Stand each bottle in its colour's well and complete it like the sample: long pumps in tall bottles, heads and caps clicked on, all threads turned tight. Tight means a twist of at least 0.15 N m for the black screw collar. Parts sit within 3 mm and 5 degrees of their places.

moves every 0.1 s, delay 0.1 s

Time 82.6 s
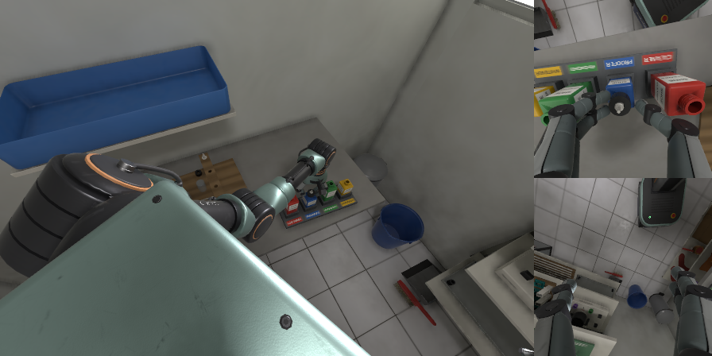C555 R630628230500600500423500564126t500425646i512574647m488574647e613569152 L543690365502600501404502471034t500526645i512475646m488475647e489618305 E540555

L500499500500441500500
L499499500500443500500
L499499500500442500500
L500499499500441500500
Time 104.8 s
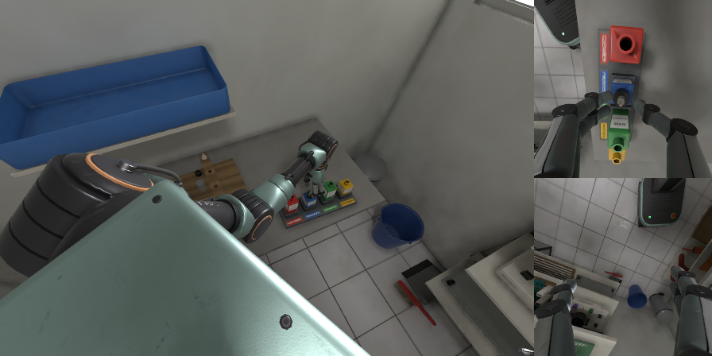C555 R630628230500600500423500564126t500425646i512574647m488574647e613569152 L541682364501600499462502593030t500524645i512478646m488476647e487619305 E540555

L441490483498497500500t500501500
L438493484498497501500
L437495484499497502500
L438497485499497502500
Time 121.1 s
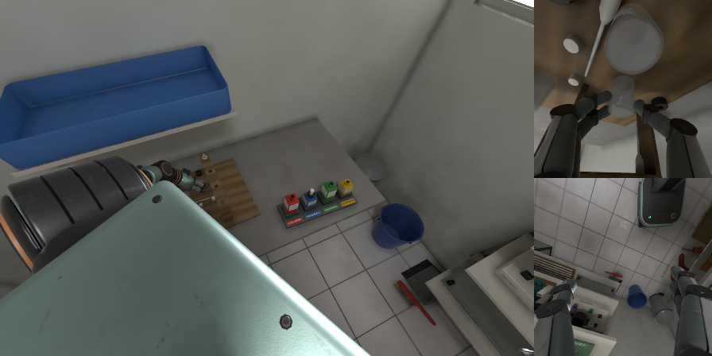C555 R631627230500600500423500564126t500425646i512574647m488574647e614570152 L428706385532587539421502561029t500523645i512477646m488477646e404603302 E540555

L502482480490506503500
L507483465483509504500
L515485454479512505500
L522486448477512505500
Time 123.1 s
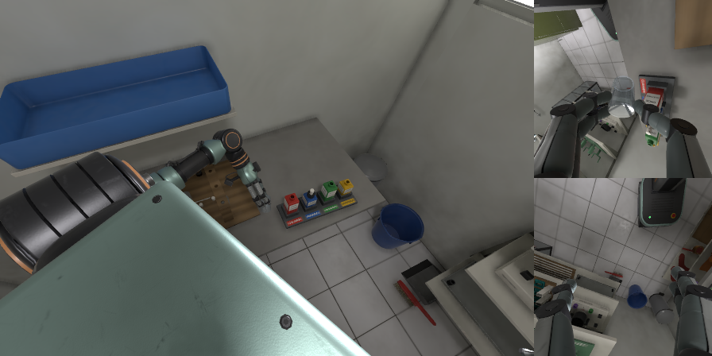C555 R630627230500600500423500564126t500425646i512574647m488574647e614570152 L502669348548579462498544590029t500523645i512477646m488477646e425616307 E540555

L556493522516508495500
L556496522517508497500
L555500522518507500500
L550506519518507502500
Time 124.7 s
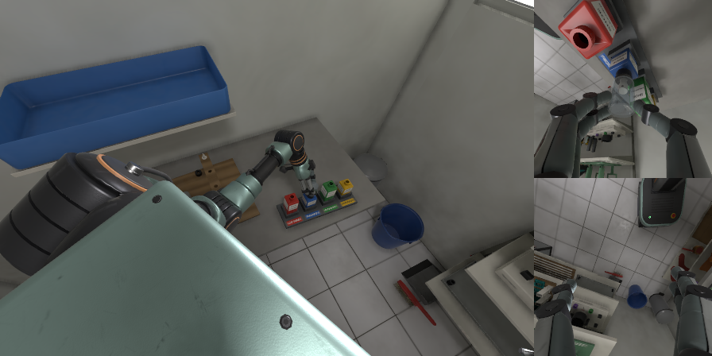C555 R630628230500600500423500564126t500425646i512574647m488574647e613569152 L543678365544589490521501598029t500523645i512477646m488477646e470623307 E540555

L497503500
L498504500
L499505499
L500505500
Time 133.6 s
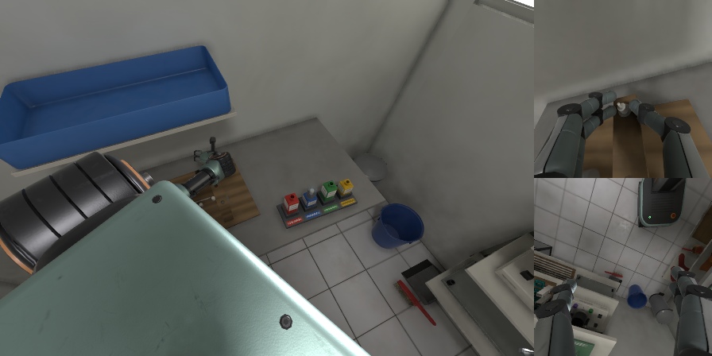C555 R630627230500600500423500564126t500425646i512574647m488574647e614570152 L435682406450555567586539532017t500517646i512483647m488483647e429620302 E540555

L498500499499500500500
hold
Lt500501500
Lt500501500i500497500m500507498
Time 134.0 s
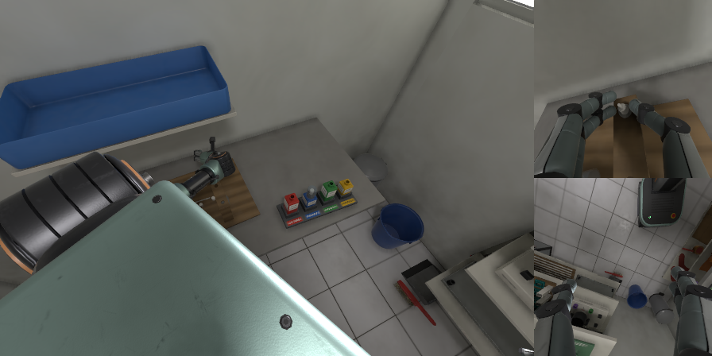C555 R630628230500600500423500564126t500425646i512574647m488574647e613570152 L434682406450556566586539532017t500517646i512483647m488483647e429620302 E540555

Lt500497501
L499500499i500497499m500507497
Lt500497501i500497499m500506497
Lt500497501i500497500m500506497
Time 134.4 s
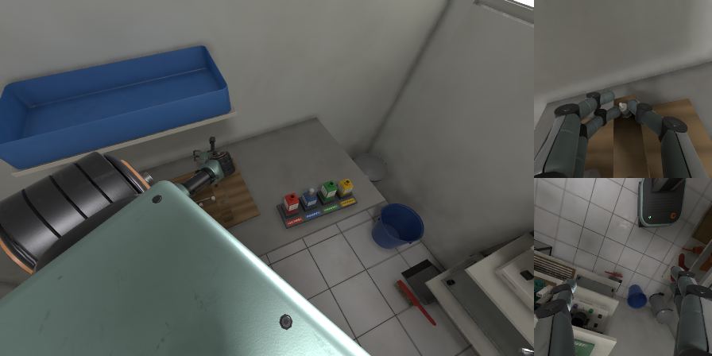C555 R630628230500600500423500564126t500425646i512574647m488574647e613570152 L434682406450556566586540532012t500515646i512480646m488490645e429620302 E540555

Lt500496500m500506497
Lt500494499m500506497
Lt500492497i500499500
Lt500491496
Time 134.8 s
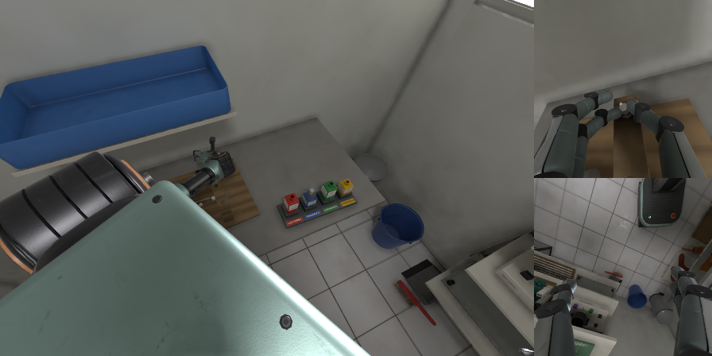C555 R630628230500600500423500564126t500425646i512574647m488574647e613570152 L434682406450556566586540532011t500513647i512478647m488491643e429620302 E540555

hold
Lt500492496
hold
hold
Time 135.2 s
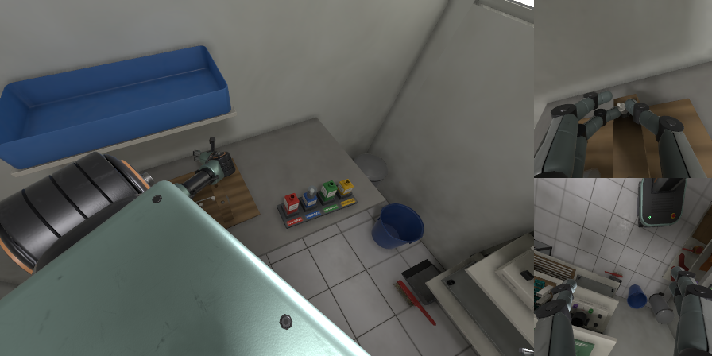C555 R630627230500600500423500564126t500425646i512574647m488574647e614570152 L434683406450556566586540532010t500511646i512477647m488490644e429620302 E540555

L499486500
L499473500
L499464499
L499462499
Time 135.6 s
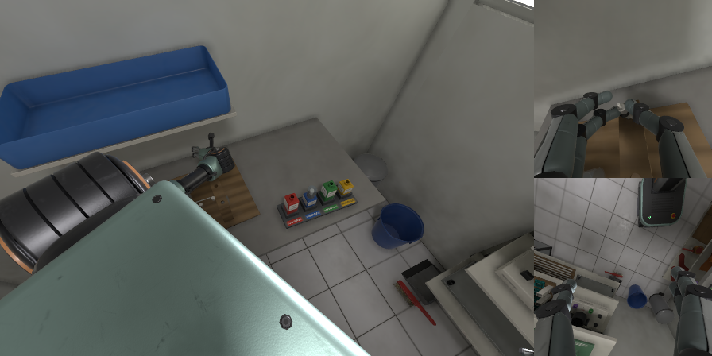C555 R630628229500600500423500564126t500425646i512574647m488574647e613569152 L434676406450556566586539532010t500511646i512477647m488489644e426619302 E540555

L499461500
L502464500501502501500
L514474501504509505500
L527487500505517509500
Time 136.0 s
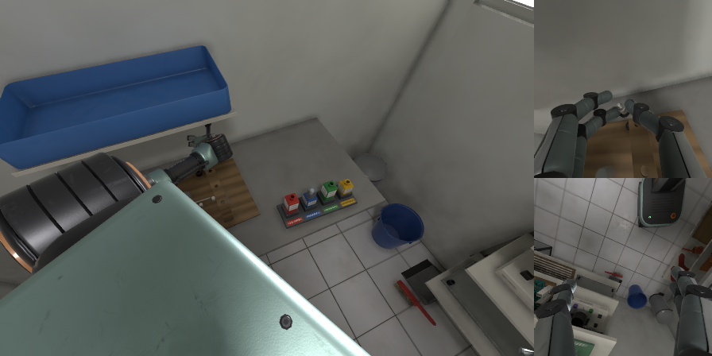C555 R630627229500600500423500564126t500425646i512574647m488574647e614570152 L436660406451555568587540530010t500511646i512477647m488489644e417612305 E540555

L543497496500524506500
L552503490492527500500
L557506484488527496500
L557504481487525495500
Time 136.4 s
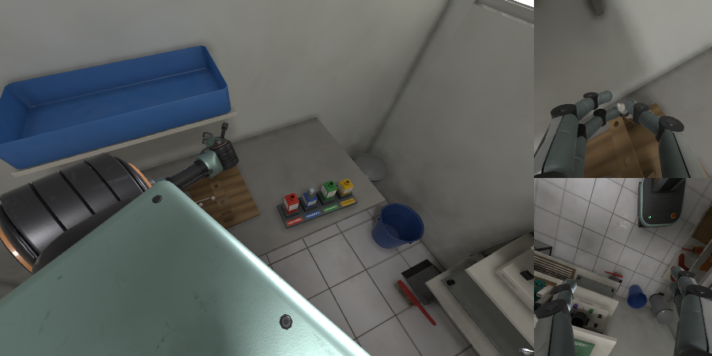C555 R630628230500600500423500564126t500425646i512574647m488574647e613570152 L454660405474555579589545498010t500511646i512477646m488489644e417615300 E540555

L557498480490525494500
L554490480493524493500
L551486480496522493500
L548483481498520493500
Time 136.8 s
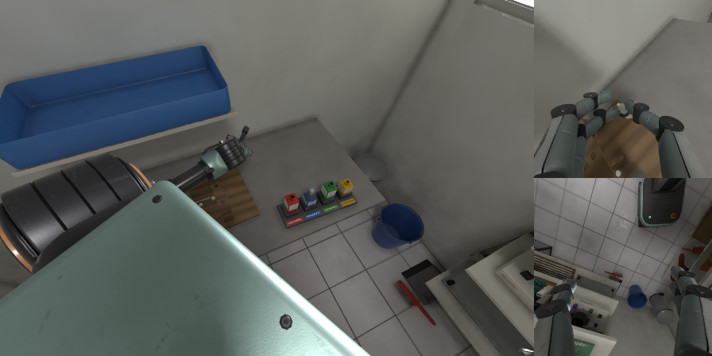C555 R630627229500600500423500564126t500425646i512574647m488574647e614570152 L476659397501565576587537466010t500511646i512477646m488489644e417616298 E540555

L538486485500516495500
L526491490500511496500
L514495495500506498500
L504498498500503499500
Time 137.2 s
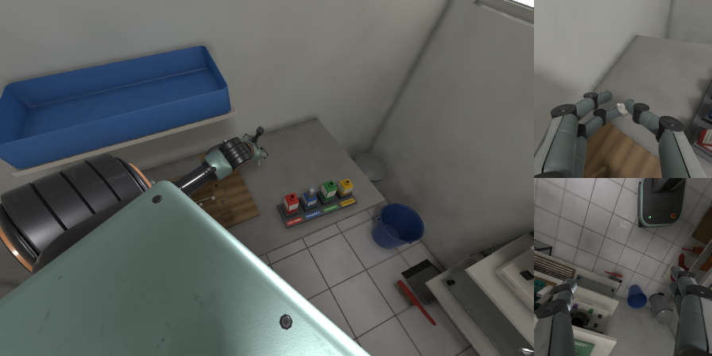C555 R630628230500600500423500564126t500425646i512574647m488574647e613570152 L494654391524565572578530446010t500511646i512477646m488489644e419617297 E540555

hold
hold
hold
hold
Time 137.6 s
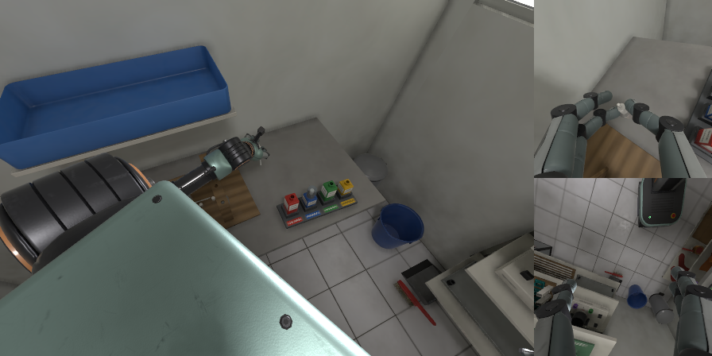C555 R630627230500600500423500564126t500425646i512574647m488574647e614570152 L494654391525565571578530445010t500511646i512477646m488489644e419617297 E540555

B503498500
B514493500
L500499500 B528485500
B540478500
B548474500
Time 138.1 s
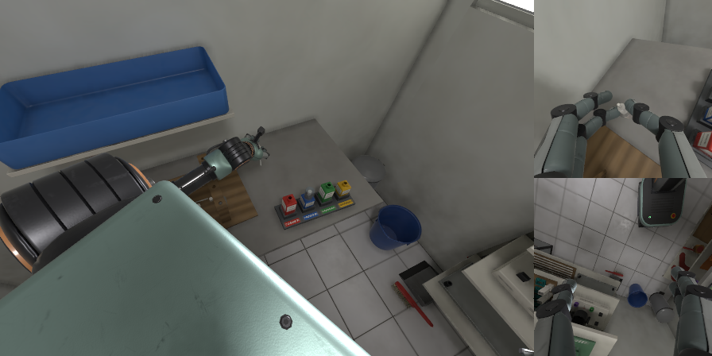C555 R632627230501600500423500564126t500425646i512574647m488574647e617570153 L495653392526565572578530445010t500511646i512477646m488489644e423617298 E540555

B550474500
B546476500
B536480500
B523487500
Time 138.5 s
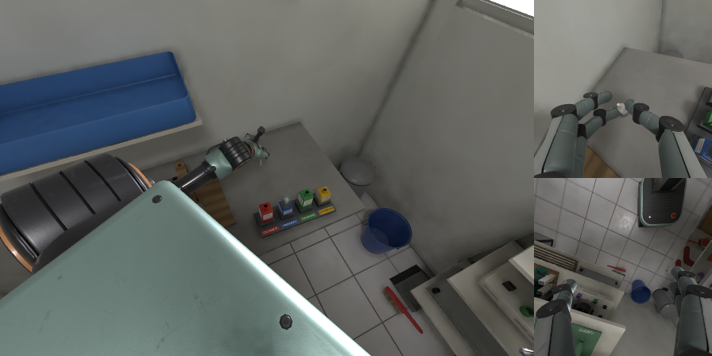C555 R630628229499600500423500564126t500425646i512574647m488574647e611570151 L493654391525566571578531445010t500511646i512477646m488489644e417617296 E540555

hold
hold
hold
hold
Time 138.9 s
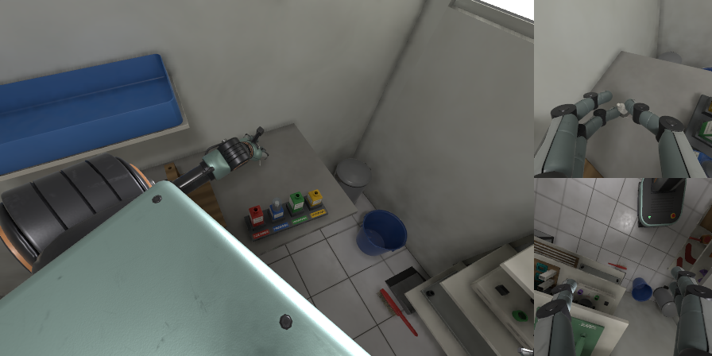C555 R629628229500600500423500564126t500425646i512574647m488574647e612568151 L493653390525565571578530445010t500511646i512477646m488489644e416616296 E540555

hold
hold
hold
hold
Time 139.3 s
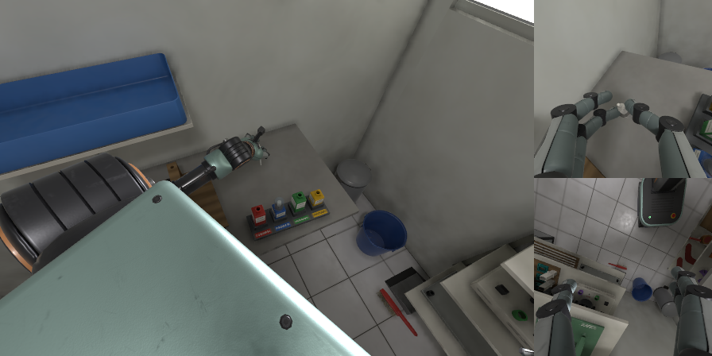C555 R630628230500600500423500564126t500425646i512574647m488574647e613570152 L494654391525565571578530445010t500511646i512477646m488489644e419617297 E540555

hold
hold
L512501493500505500500
L529504487500511500500
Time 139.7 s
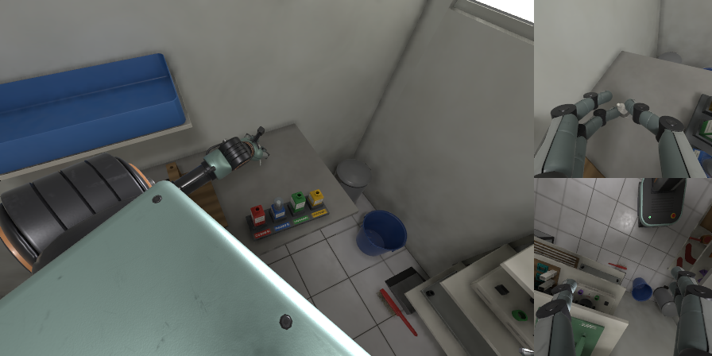C555 R630627230500600500423500564126t500425646i512574647m488574647e614569152 L494653391525565571578530445010t500511646i512477646m488489644e419617297 E540555

L545506480501516500500
L553507476502519500500
L555507474503521499500
L554507474503522499500
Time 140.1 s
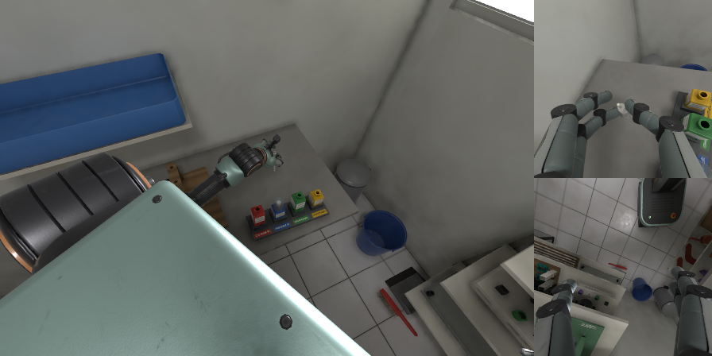C555 R630628230500600500423500564126t500425646i512574647m488574647e613570152 L511656383539565565565531430010t500511646i512477646m488489644e431625290 E540555

L553508474504522498500
L554508474504521497500
L552510475505520497500
L546511478505518498500
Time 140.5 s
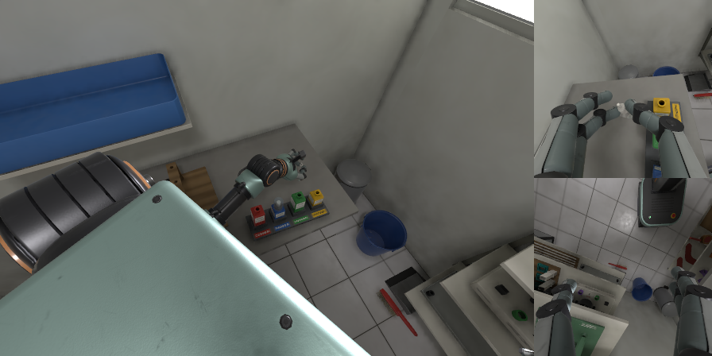C555 R630628230500600500423500564126t500425646i512574647m488574647e613570152 L531659374557561556545534417010t500511646i512477646m488489644e447630282 E540555

L531513484504513499500
L517512490503508499500
L506508495502504500500
hold
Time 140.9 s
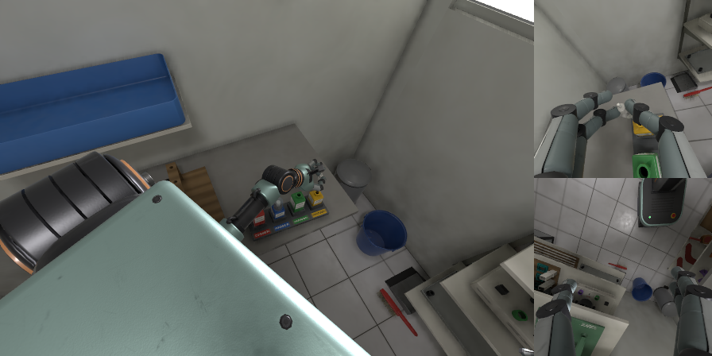C555 R630628230500600500423500564126t500425646i512574647m488574647e613569152 L549664366569556545527539412010t500511646i512477646m488489644e457631278 E540555

L498499500500501500500
hold
hold
L500500501493500502500
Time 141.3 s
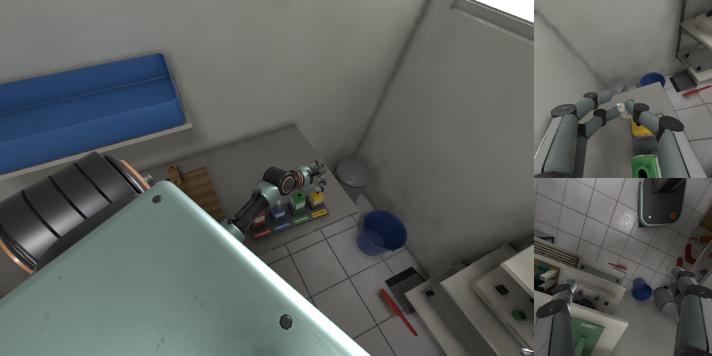C555 R630628230500600500423500564126t500425646i512574647m488574647e613569152 L550665365570556544524540411010t500511646i512477646m488489644e458631278 E540555

L501500502487500505500
L501499503486500507500
L500500503488500507500
L500499501492500504500
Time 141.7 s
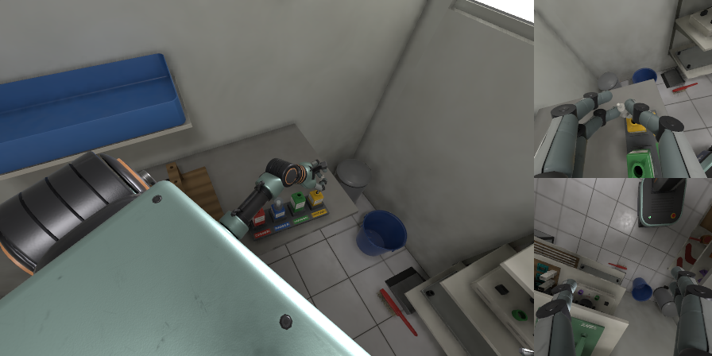C555 R630628230500600500423500564126t500425646i512574647m488574647e613570152 L551666366567565536522529407010t500511645i512477646m488489644e461631284 E540555

L499499500
hold
L498499499
hold
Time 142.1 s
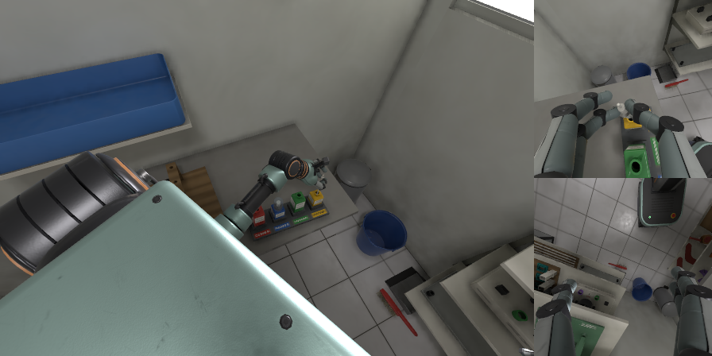C555 R630628230500600500423500564126t500425646i512574647m488574647e613569152 L551666366564570531521523405010t500511645i512477646m488489644e462630287 E540555

L499501499499500497500
L499502499499500495500
L498503499499500496500
L498504500
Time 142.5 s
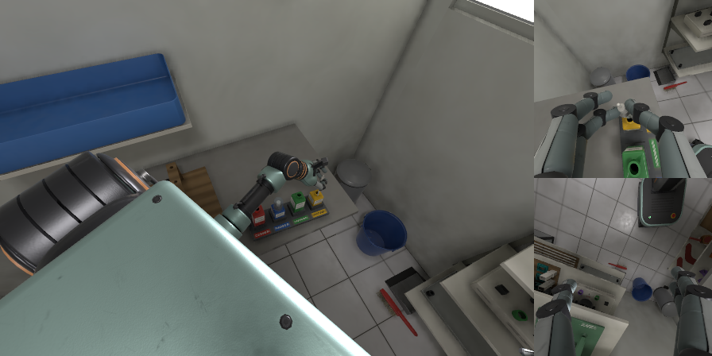C555 R630628230500600500423500564126t500425646i512574647m488574647e613569152 L551667366566568530522521405010t500511645i512477646m488489644e461630287 E540555

L498505500
L498505500
L499503500
L499501500
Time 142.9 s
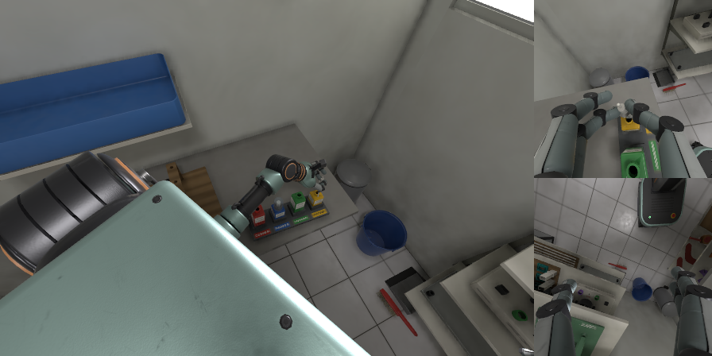C555 R630628230500600500423500564126t500425646i512574647m488574647e613569152 L551669366567567530522520405010t500511645i512477646m488489644e460630287 E540555

hold
hold
L498505500
L498510500
L498515500
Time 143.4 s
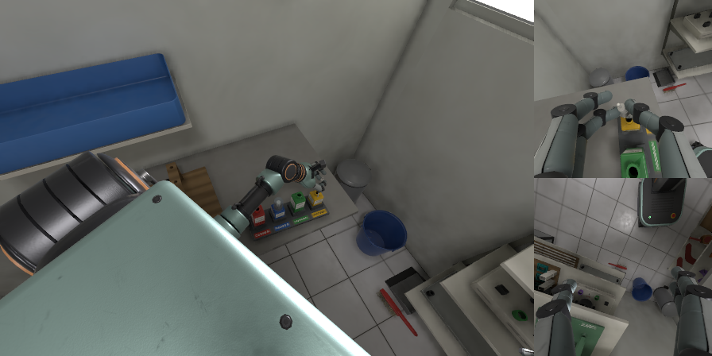C555 R630628230500600500423500564126t500425646i512574647m488574647e613569152 L551670366567567530522520405010t500511645i512477646m488489644e460630287 E540555

L499516500
L497521499t500501501
L496526498t500505502
L495531497t500508503m500510497
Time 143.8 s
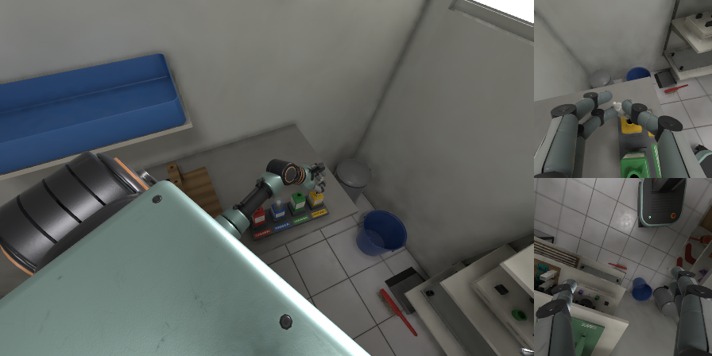C555 R630628230500600500423500564126t500425646i512574647m488574647e614570153 L552673368569565532523521405007t500506643i512477646m488486645e461630288 E540555

L493536495t500509503
L491539493
L490542491t500510504
L500516500t500505503
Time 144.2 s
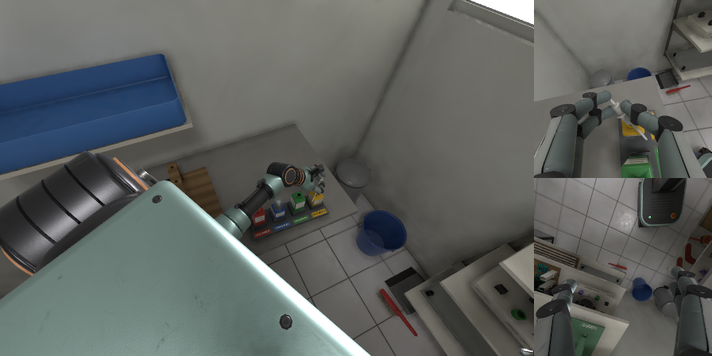C555 R630628230500600500423500564126t500425646i512574647m488574647e613570153 L550682367567568530522520405010t500509644i512476647m488488644e462630289 E540555

L499509499t500500501
L499504498t500498500
Lt500497499
hold
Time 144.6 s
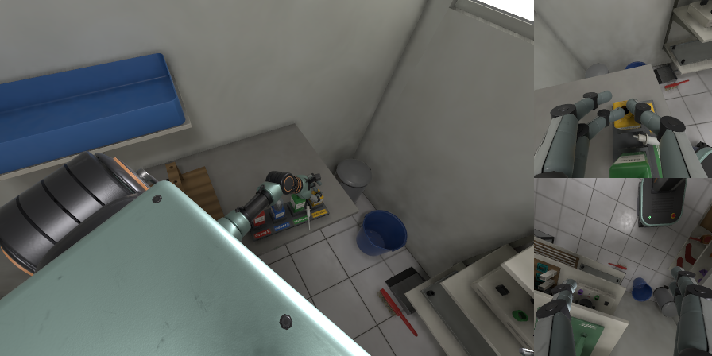C555 R630627230500600500423500564126t500425646i512574647m488574647e613569152 L550688366567567530522520405010t500513646i512477647m488495642e463630287 E540555

hold
L495491500505507508500
L491482499511515517500
L487477498515524526500
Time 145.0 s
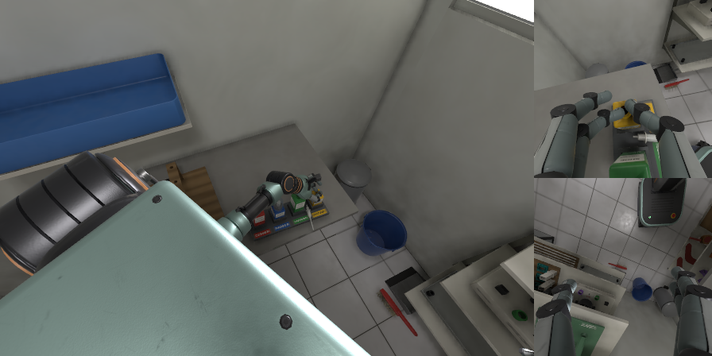C555 R630628230500600500423500564126t500425646i512574647m488574647e613569152 L550687366566569529518523404008t500511646i512477647m488495642e463630288 E540555

L484479497516531532500
L482479497516536535500
L481482497513537534500
L481483498509538532500
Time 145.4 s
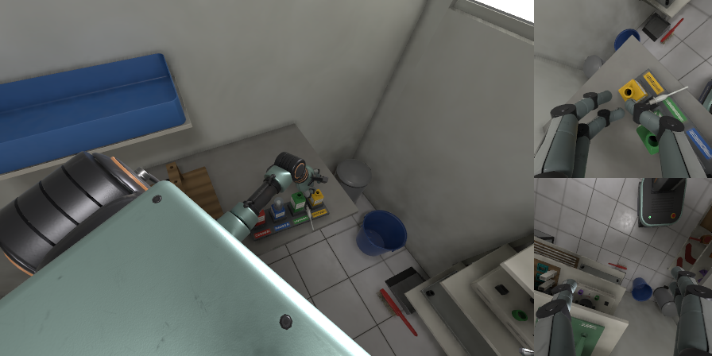C555 R630627230500600500423500564126t500425646i512574647m488574647e613569152 L544679365544587524466541416008t500511646i512477647m488495642e468629289 E540555

L481483498505537530500
L483484497502530524500
L486486497500522517500
L491491498500512509500
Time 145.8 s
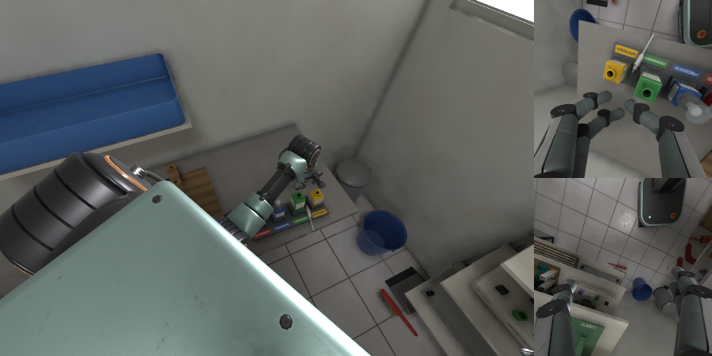C555 R630628230500600500423500564126t500425646i512574647m488574647e613569152 L536672364516597518417523449008t500511646i512477647m488495642e476627293 E540555

L496496499500504503500
hold
hold
B500499500
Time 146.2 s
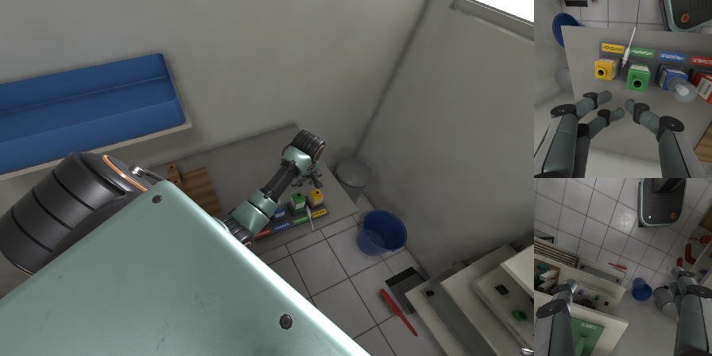C555 R630628230500600500423500564126t500425646i512574647m488574647e613569152 L534670363510598516410516458008t500511646i512477647m488495642e478626293 E540555

B502491500
B505477500
B509461500
B511451500
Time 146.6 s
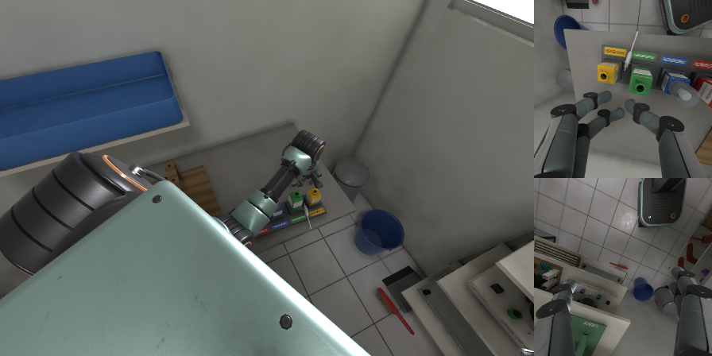C555 R631627229500600499423501564126t500425646i512574647m488574647e616569150 L535670362510598516411516458008t500511646i512477647m488495642e480626292 E540555

B512448500
B510453499
B508466499
L491500503 B504482500
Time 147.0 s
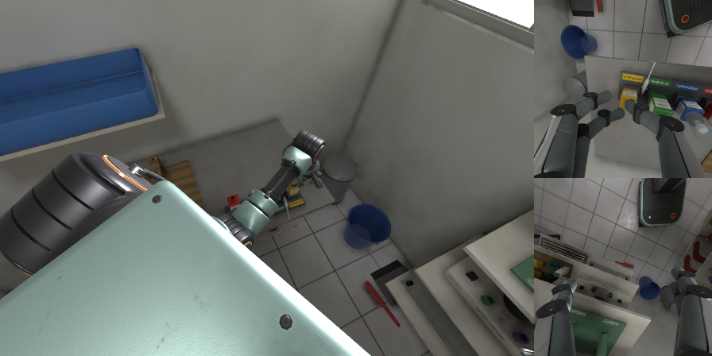C555 R629629230499600500423499564126t500425646i512574647m488574647e608570155 L532670364509598517410515458008t500511646i512477647m488495642e472626296 E540555

hold
hold
hold
hold
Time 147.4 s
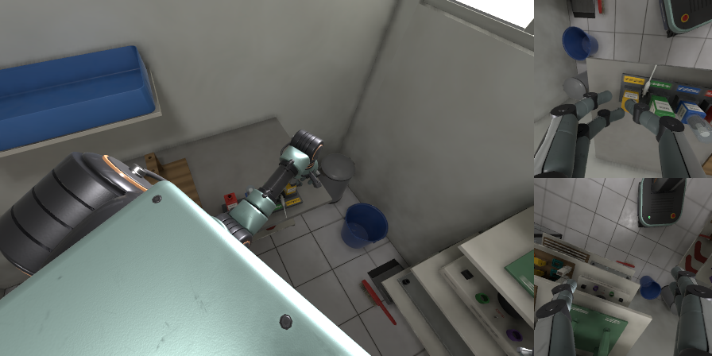C555 R630627230500600500423500564126t500425646i512574647m488574647e614570151 L533670363510598516411516458008t500511646i512477647m488495642e478627293 E540555

hold
hold
hold
hold
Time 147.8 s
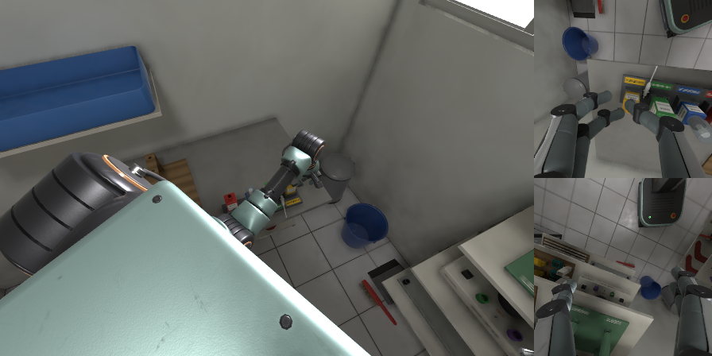C555 R630628230500600500423500564126t500425646i512574647m488574647e612569152 L533670363510598516410516458008t500511646i512477647m488495642e477626294 E540555

hold
hold
L492512499500506503500t500508500i500505500m500487505
L484527498500514507500
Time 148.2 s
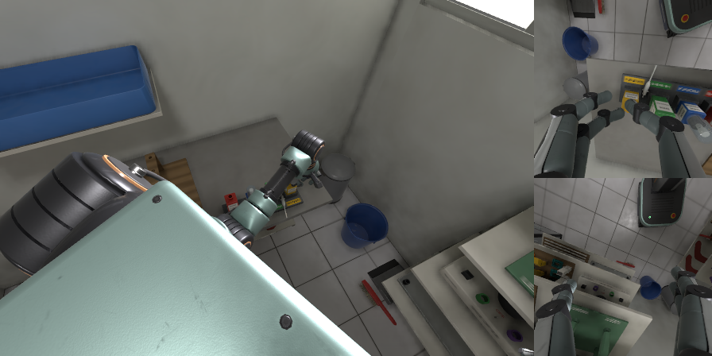C555 R630627229500600500423500564126t500425646i512574647m488574647e614569151 L534670363510598516410516459008t500511646i512477647m488495642e478626293 E540555

L475541497500523512500t500506500
L471547498499530515500i500502500
L471550499498531515500
L477545500498526512500
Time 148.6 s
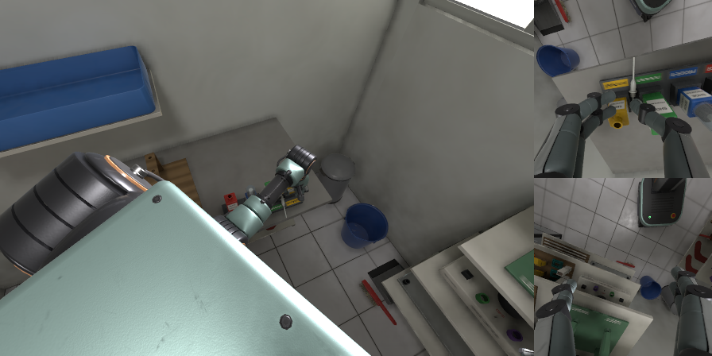C555 R630628230500600500423500564126t500425646i512574647m488574647e613569152 L523688362497599514400498493019t500518646i512482647m488483647e474627293 E540555

L485536501499516508500
L493525502500507503500
L498512502500502501500
hold
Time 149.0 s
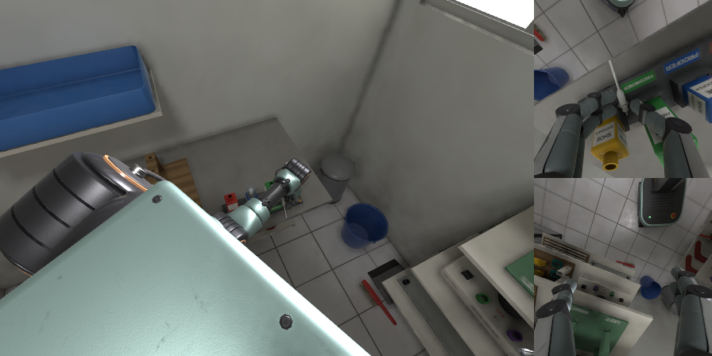C555 R630628230500600500423500564126t500425646i512574647m488574647e613569152 L518702363490599513402488513019t500519646i512482647m488483647e474627295 E540555

hold
L498499499500500499500
hold
hold
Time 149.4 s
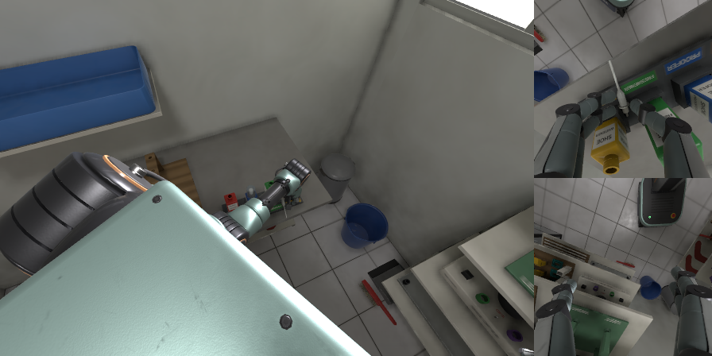C555 R630628230500600500423500564126t500425646i512574647m488574647e613569152 L518702363490599513402488514019t500519646i512482647m488483647e475627295 E540555

L499504500501498498500
L499508500502497495500
L499511500502497494500
L499512501502497495500
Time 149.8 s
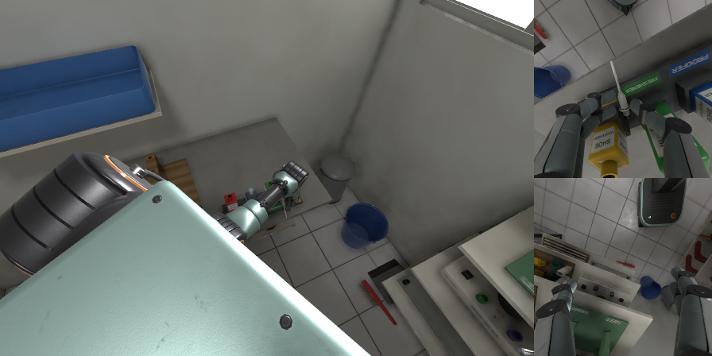C555 R630628230500600500423500564126t500425646i512574647m488574647e613569152 L518705363494599515401492511019t500519646i512482647m488483647e473627295 E540555

L498513501501498497500
L497512501
L498509501
L499507501
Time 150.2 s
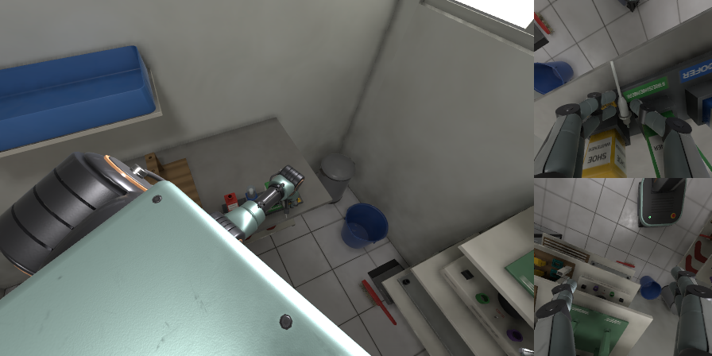C555 R630628230500600500423500564126t500425646i512574647m488574647e613569152 L518710364497599516400495509019t500519646i512482647m488483647e472627295 E540555

L499503501
L498502500
hold
hold
Li500497499
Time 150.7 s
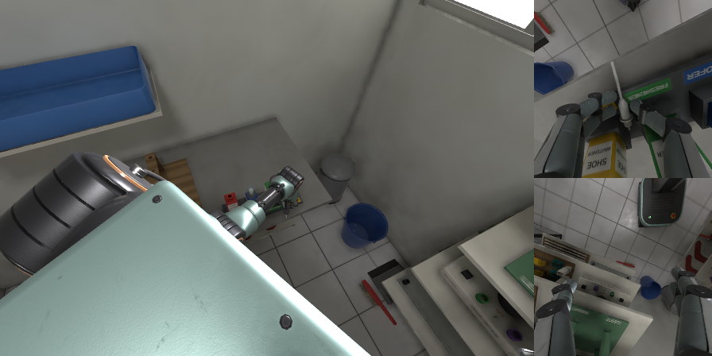C555 R630628230500600500423500564126t500425646i512574647m488574647e613570152 L518711364497599516400496509018t500519646i512484646m488483647e473627296 E540555

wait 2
Li500496500
Li500495501
Li500493502
Li500493502
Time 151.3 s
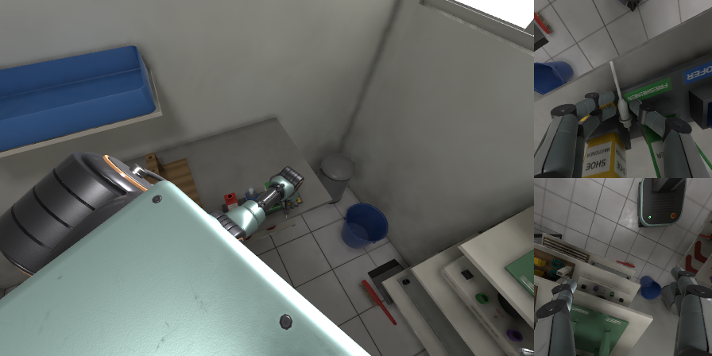C555 R630628230500600500423500564126t500425646i512574647m488574647e613569152 L518711364497599516400496509019t500518645i512481644m488483647e473627296 E540555

hold
Li500493502
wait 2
Lt500492498i500495501m500507498
hold
Lt500492498i500496500m500507498
Lt500493498i500496500m500506498
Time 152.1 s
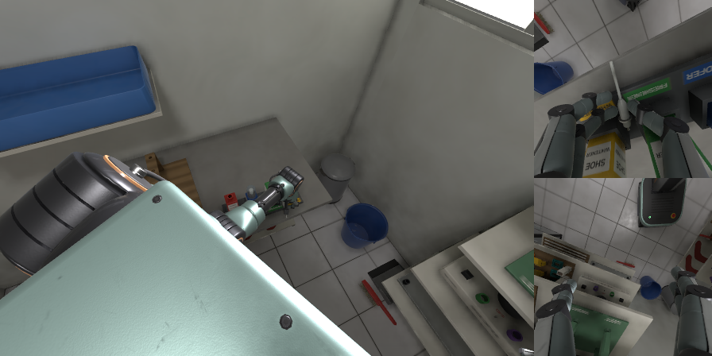C555 R630628230500600500423500564126t500425646i512574647m488574647e613569152 L518711364497599516400496509016t500515645i512477645m488486646e473627296 E540555

Lt500493497i500495500m500506497
Li500495501
Lt500494498i500495501
Li500500501m500507498
